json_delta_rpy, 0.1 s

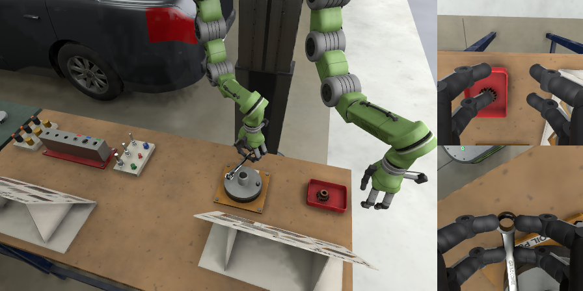R 390 38 42, 2 0 -100, 44 90 1, 13, tips 19 -17 131, 18 12 130, -18 10 130, -18 -12 130. L 535 431 146, 0 0 -100, 100 -1 0, 40, tips 18 28 147, 18 -28 147, -18 -28 147, -18 28 147. Base. Camera 1052 141 885, -61 -21 -76, -28 96 -4

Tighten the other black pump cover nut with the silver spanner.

{"right": {"grip": 0.00}}
